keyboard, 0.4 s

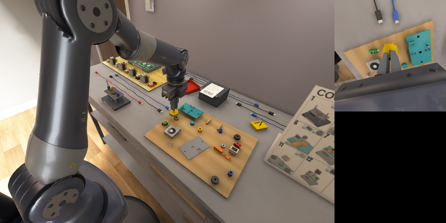R 30 442 523, -1 100 -1, 69 1 72, 7. Base. Camera 522, 0 67 74, 100 0 0

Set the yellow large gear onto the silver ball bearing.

> a76 r40 w33 x6
